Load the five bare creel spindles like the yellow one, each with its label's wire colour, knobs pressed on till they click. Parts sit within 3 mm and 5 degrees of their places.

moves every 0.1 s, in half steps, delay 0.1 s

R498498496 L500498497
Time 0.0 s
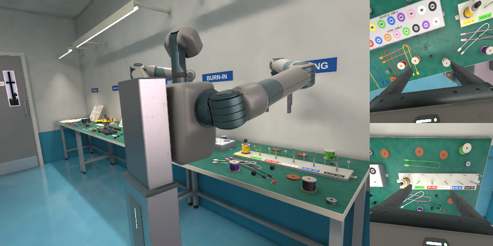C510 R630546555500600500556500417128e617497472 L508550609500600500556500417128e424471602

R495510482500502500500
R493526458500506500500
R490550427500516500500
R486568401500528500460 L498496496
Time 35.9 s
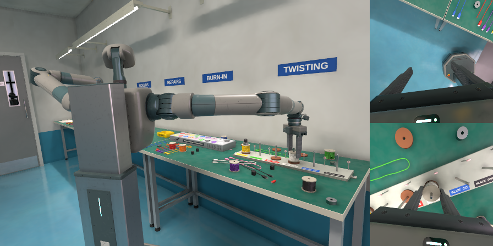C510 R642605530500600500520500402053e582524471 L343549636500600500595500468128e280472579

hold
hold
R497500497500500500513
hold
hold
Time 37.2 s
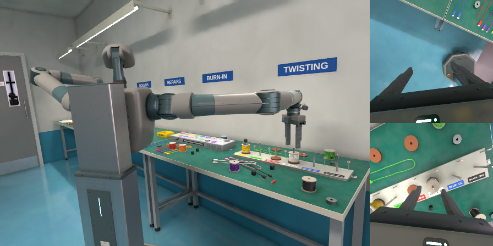C510 R640589532500600500520500402066e581522470 L343549636500600500595500468128e280471579

R386466576499506501500
R376486584500510503500
R372498585501510501500
R371504587501512501500
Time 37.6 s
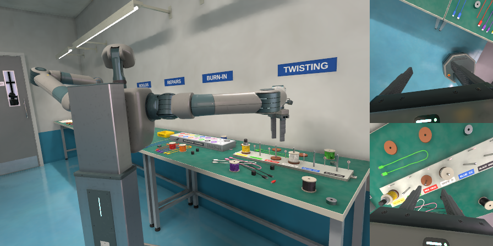C510 R623583544500600500517500401066e581521470 L343549636500600500595500468128e280471579

R372504588501512501500
R371504589501512501500
R372504588500514503500
R369504588500514503500e513512570
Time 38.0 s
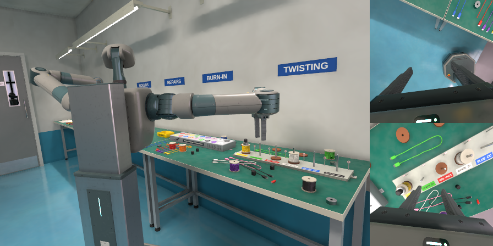C510 R603584558501600500510500400066e582523474 L343549636500600500595500468128e280471579

R371504587500516503500e513508579
R372504585501516501488e508512588
R373504587501516501500e507516595
R373504587500516500500e504518603
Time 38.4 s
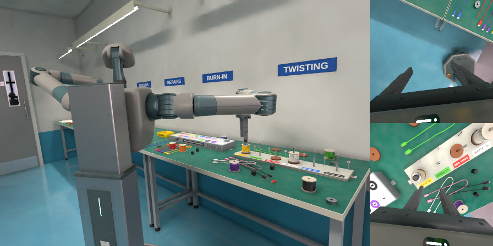C510 R582585572500600500501500400054e584525486 L343550636500600500595500468128e280471579

R373504587501516501500e500516608
R373504587501516501500
R373502587501516501500
R372504585500516500500
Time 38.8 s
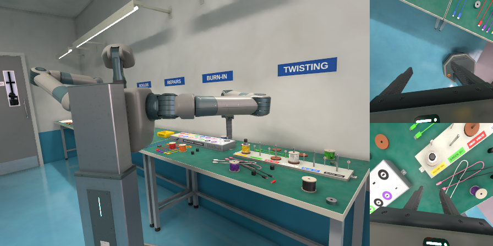C510 R562586586500600500492500400054e584527502 L343550636500600500595500468128e280471579

R372504585500518500500
R371504587501518501500
R372504588501518501500e461514634
R373504587501516501500e454512633
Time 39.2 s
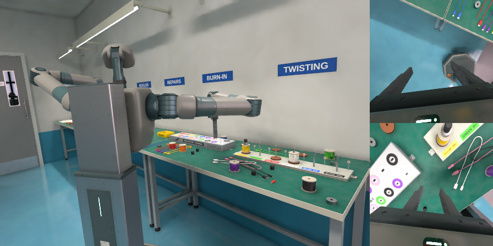C510 R542587600500600500483500402054e581531523 L343550636500600500595500468128e280471579

R373504587500516500500e445508636
R375502585500516500500
R373502587501516501500
R394502570501514501500
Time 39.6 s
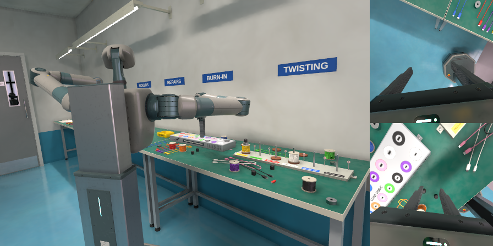C510 R522588615500600499474499404054e573532544 L343550636500600500595500468128e280472579

R432502546
R468500519
hold
hold
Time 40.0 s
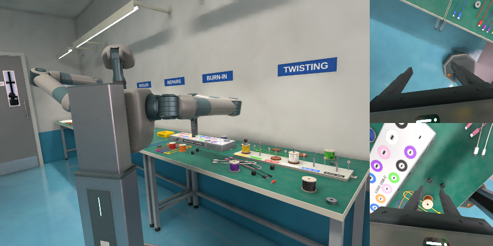C510 R511588622500600500469500405054e565533557 L342550636500600500595500468128e280472579

hold
hold
R462500525500506500500
R425502553500510500500
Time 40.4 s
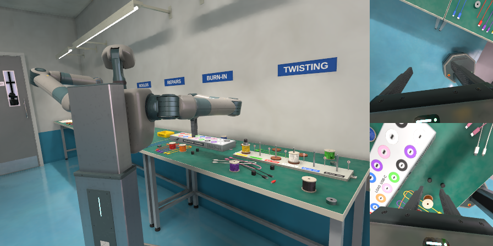C510 R511588622500600500469500405054e565533557 L343550636500600500595500468128e280472579

R390502575500514500500
R378504585501514499500
R373504587501514499500
R375504585501514499500
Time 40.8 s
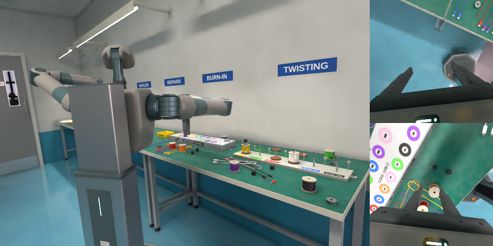C510 R495589634500600499462499407054e554534570 L343550636500600500595500469128e280472579

R375502585501514501500
R375502585501512501500
R375504585503512500500
R375504585503512500500
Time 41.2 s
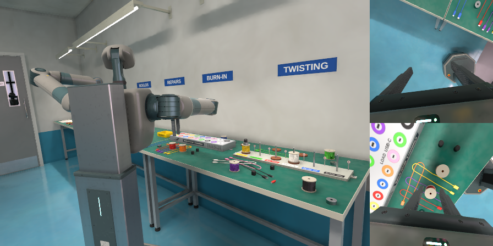C510 R475590648500600499455499411054e536534586 L343550636500600500595500468128e280472579

R375504585503510500500
R376504586503508500500
R378514585
R385528581
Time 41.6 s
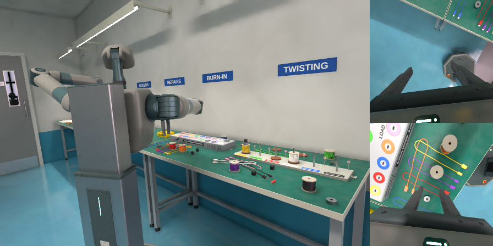C510 R454591662500600499450499413054e513532597 L342550636500600500595500469128e280472579

R410560563
R437586543
R468592522
R489578509
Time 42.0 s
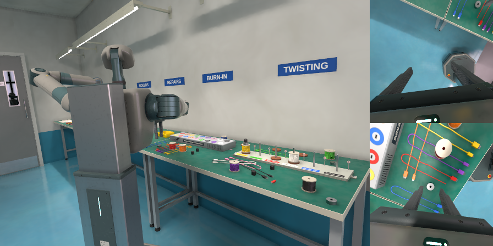C510 R440600672500600499450499413054e490533603 L342550636500600500595500468128e280472579

R499550501
hold
hold
hold
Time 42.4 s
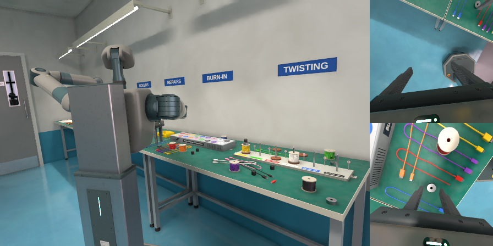C510 R439609673500600500450500413054e487539602 L343550636500600500595500468128e280472579

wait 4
R501496496
hold
hold
hold
R501520496
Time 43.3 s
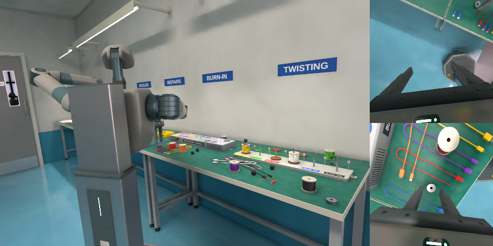C510 R439609673500600500450500413054e487539602 L342550636500600500595500468128e280472579

R503540494
R503546494
R503536497
R500520497
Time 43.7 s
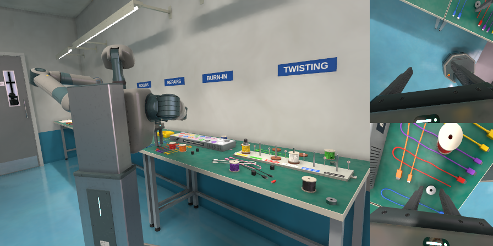C510 R439614673500600500450500413054e487541602 L343550636500600500595500468128e280472579

R500510497
hold
hold
hold
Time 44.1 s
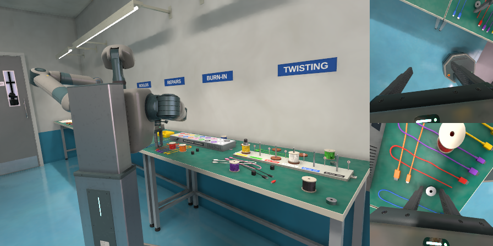C510 R439616673500600500450500413054e486543602 L342550636500600500595500468128e280472579

R503498497500502500460
R503498497500502500460
R503498497500500500463
hold
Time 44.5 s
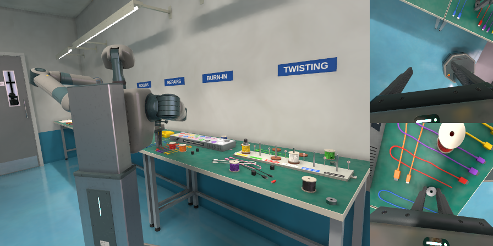C510 R439616673500600500449500414031e486543602 L342550636500600500595500468128e280472579

hold
hold
R500468497
R501436496
R501394496
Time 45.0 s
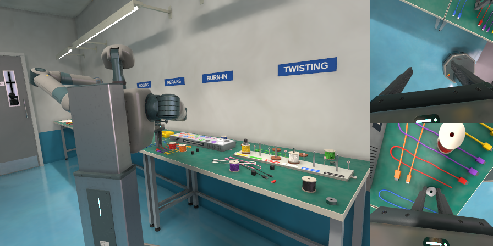C510 R439615673500600500450500413031e487543602 L343550636500600500595500468128e280472579

R510372490
R535374472
R567396450
R597432430499496501500
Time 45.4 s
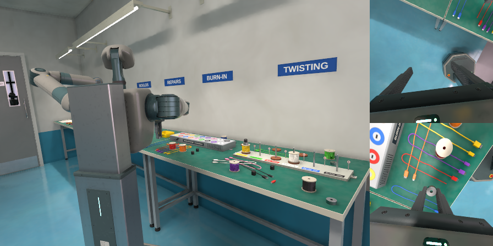C510 R441596671500600501450501413031e491533602 L342550636500600500595500468128e280472579

R615460417499494501500e646502460
R625482409499490501500e647516450
R628492406497488500500
R628496406497488500500
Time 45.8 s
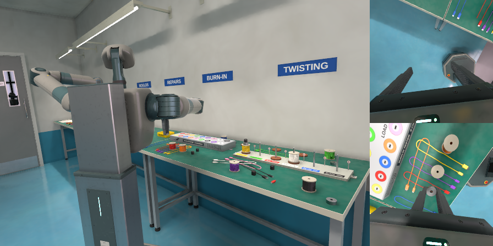C510 R459590659500600501453501412031e514531597 L343550636500600500595500468128e280472579

R628498406497488500500
R628498406497486500500
R629498405497486500500
R629498405497486500500
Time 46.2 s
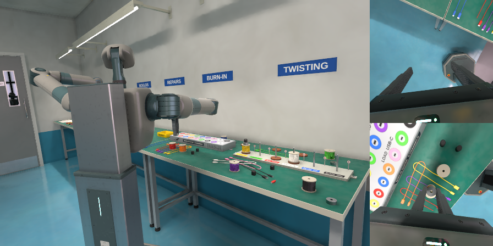C510 R479589645500600501459501409031e536533586 L343550636500600500595500469128e280472579

R629498405497484500500
R628498406500484500500
R628496406500484500500
R628496406500484500500
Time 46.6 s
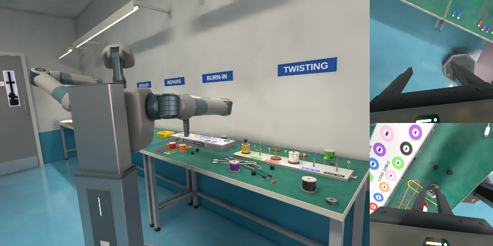C510 R500589630500600501467501405031e555534570 L343550636500600500595500468128e280472579

R628496406497484500500
R628496406497484500500
R626496408499482499500
R626496408499482499500
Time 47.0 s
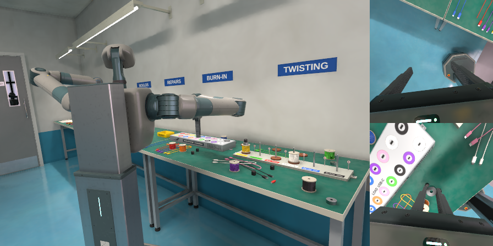C510 R520589616499600500476500403031e569533551 L343550636500600500595500468128e280472579

R626494408499482499500
R626494408500482500500
R626494408500484500500
R626496408500484500500
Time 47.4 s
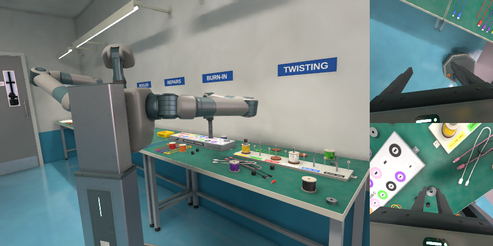C510 R540588602500600500486500401031e579532530 L343550636500600500595500468128e280472579

R626496408499484499500
R626494408499482499500
R626494408499482499500
R626496408500484500500
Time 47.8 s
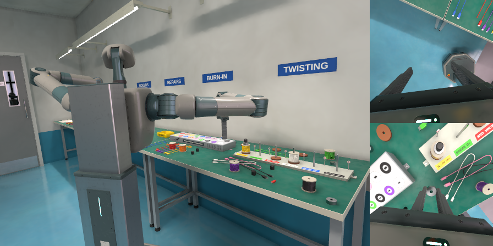C510 R560588587499600500495500400031e584530509 L343550636500600500595500468128e280472579

R625496409500484500500
R625494409501484499500
R625494409500484497500
R626494408500486497500
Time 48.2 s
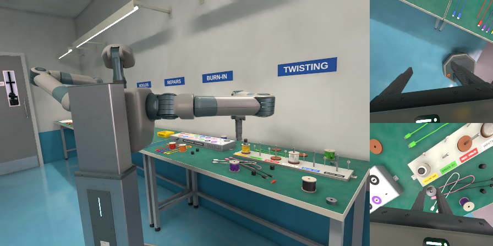C510 R580587573499600500504500400031e584527490 L343549636500600500595500468128e280472579

R626494408499486499500
R626494408499486499500
R625494409499486499500
R624494408500488497500
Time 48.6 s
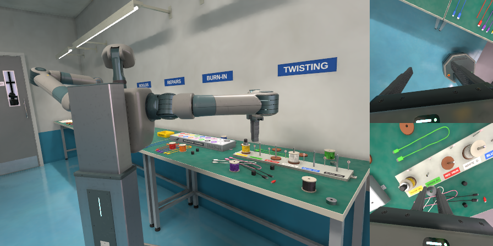C510 R601587559499600500512500401031e583524477 L343549636500600500595500468128e280472579

R624494408501488499500
R624494408501490499500
R625494409500492497500
R622496412500494497500
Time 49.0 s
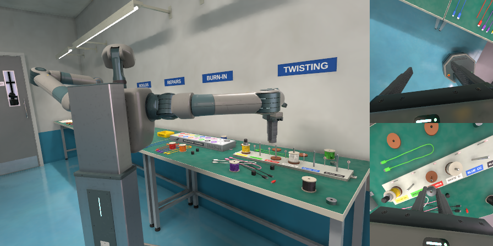C510 R621587545499600500519501402031e581522470 L343549636500600500595500468128e280472579

R615500417
R593508431
R565512449
R537510469
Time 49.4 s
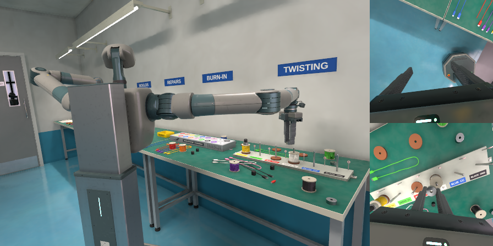C510 R639587532499600501520501402031e581522469 L343549636500600500595500468128e280472579

R517504485499500499500
hold
hold
hold
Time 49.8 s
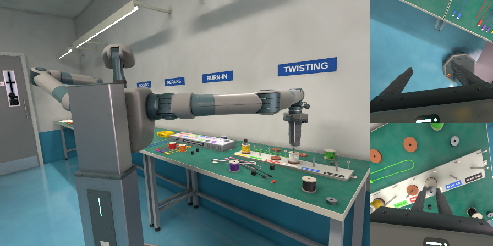C510 R642589530500600500520500402031e581522470 L343549636500600500595500468128e280472579

hold
hold
hold
R494496503
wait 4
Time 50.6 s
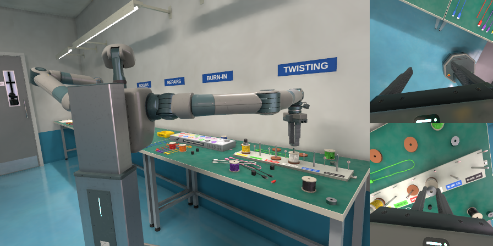C510 R642589530500600500520500402031e581522470 L343549636500600500595500468128e280472579

R496506499
R496514499
R496522499
R497526497
R499532499
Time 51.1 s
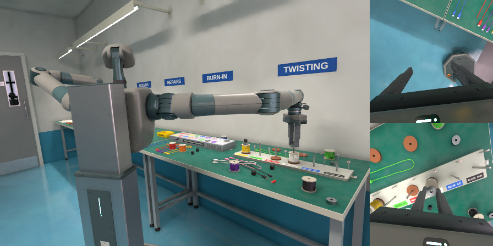C510 R641591530500600500520500402031e581522470 L343549636500600500595500468128e280472579

R499536499
R497534500
R497524500
R497512500
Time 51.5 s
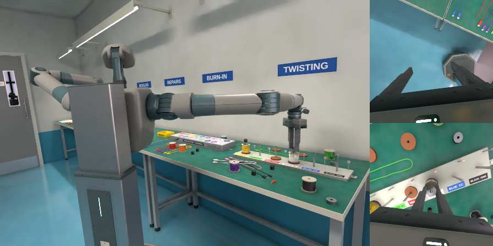C510 R642597530500600500520500402031e581523471 L343549636500600500595500468128e280472579

hold
hold
hold
R496498499500500500515
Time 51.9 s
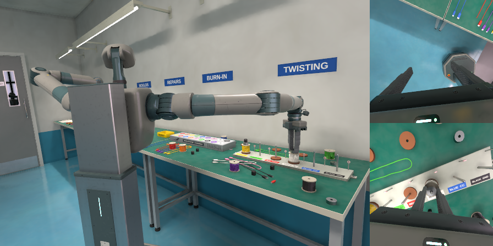C510 R642598530500600500520500402031e581523471 L343549636500600500595500468128e280472579

hold
hold
hold
R499492499
R497470500
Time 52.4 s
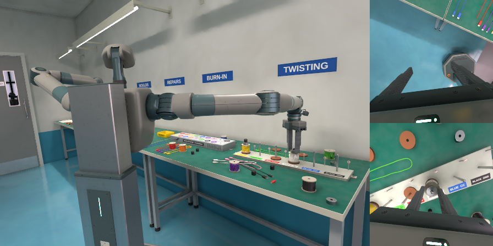C510 R641599530500600500520500402046e581523471 L343549636500600500595500469128e280471579

R492440503
R474414516
R450402532
R421416551500498500500
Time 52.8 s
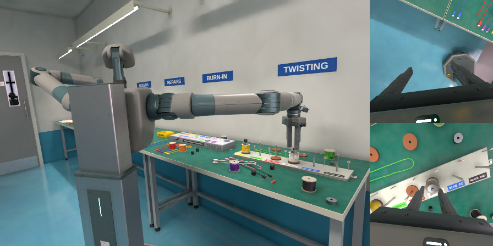C510 R640592531500600500520500402046e581522470 L343549636500600500595500468128e280471579

R398440566
R384470575500496500500
R379490581500494500500
R376504581
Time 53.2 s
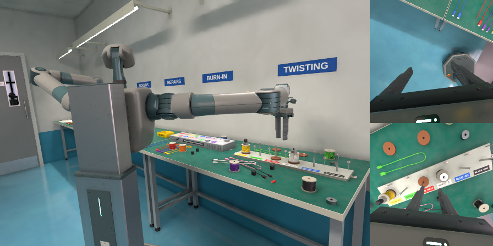C510 R627581541500600500521500402046e581521469 L343549636500600500595500468128e280471579

R375510582501494501500
R375512582501494501500
R373512584501492501500
R375510582500492503500
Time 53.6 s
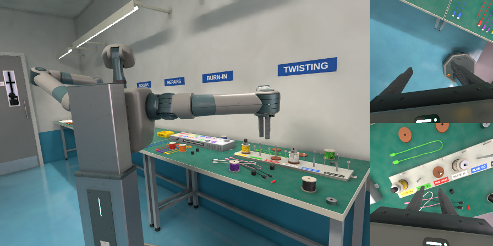C510 R607582554501600500525500403046e582523473 L343549636500600500595500468128e280471579

R376512584500492503528e513520570
R376512584500492503500
R376510584501492501500
R375510582501492501500
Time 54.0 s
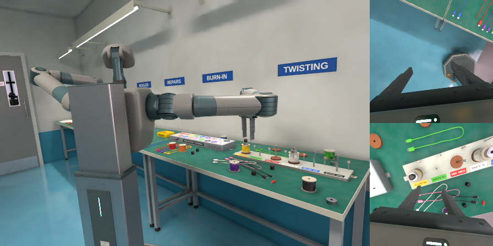C510 R588584567500600500529500404074e584526483 L343549636500600500595500468128e280471579

R375510582501492501500
R375512582501492501500
R376512584500490500500
R378512582500490500500
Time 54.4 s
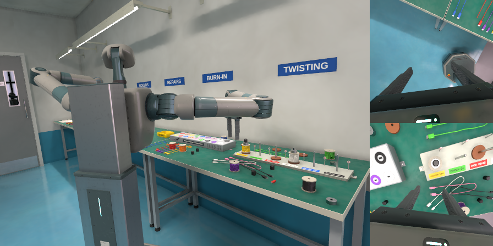C510 R568586581500600500533500406074e584530498 L343550636500600500595500468128e280471579

R378512582500492500500
R376510581501492501500e473526627
R376510581501492501500e468522627
R376510581501492501500
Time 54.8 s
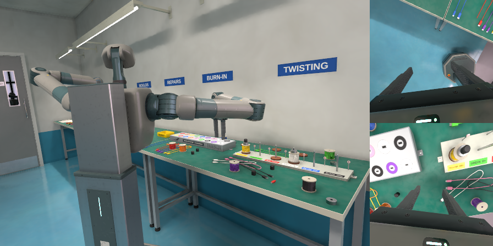C510 R549589594500600500537500407074e582535518 L343550636500600500595500468128e280472579

R378512582501492501500
R376512584500492500500
R376512584500492500500
R375510582500492500500e435504623
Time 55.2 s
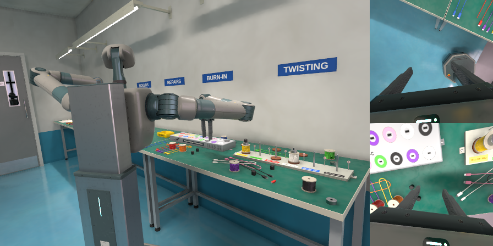C510 R529591608500600500541500409074e575539538 L343550636500600500595500468128e280472579

R378510582501492501500e431488619
R378510582501492501500e425484616
R379512581501492501500e416498611
R379512581e408506608
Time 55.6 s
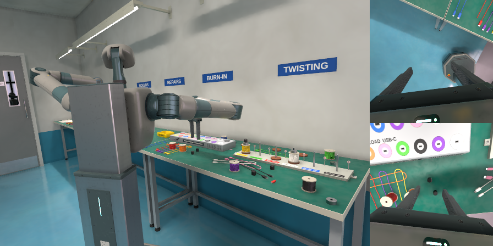C510 R509593621500600499545499411074e564538558 L343550636500600500595500468128e280472579

R378510582503494500500
R378512582
R379512581503494500500
R382514578
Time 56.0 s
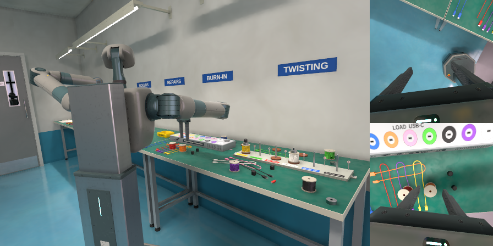C510 R492595633500600499548499412074e549539575 L343550636500600500595500469128e280472579

R390516572
R411520559
R437520543
R464514524
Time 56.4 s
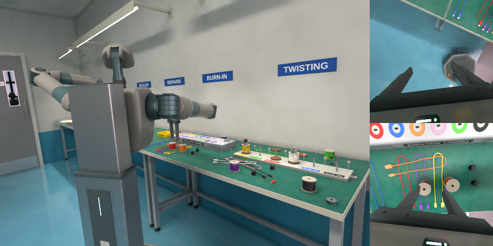C510 R472598647500600499550499413074e532540587 L342550636500600500595500468128e280471579

hold
hold
hold
hold
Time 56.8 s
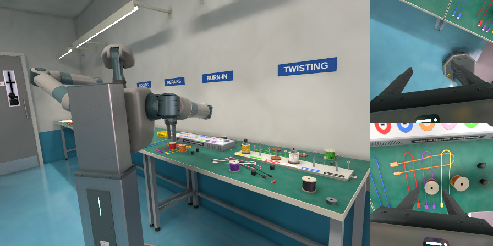C510 R467600650500600500550500413074e527540590 L343550636500600500595500468128e280471579

hold
hold
R503500497
R504500496
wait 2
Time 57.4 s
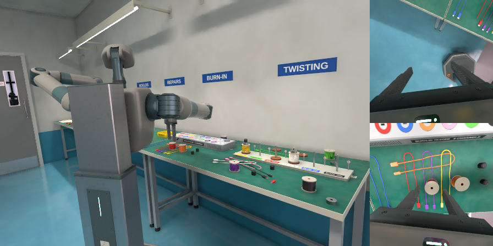C510 R467600650500600500550500413074e527541590 L342550636500600500595500469128e280471579

hold
R503514497
R504532496
R504550496
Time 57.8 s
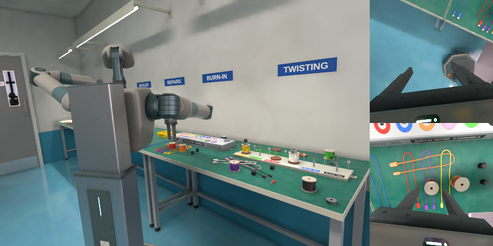C510 R468601650500600500550500413074e527541590 L342550636500600500595500468128e280471579

R503554497
R501548496
R500536497
hold
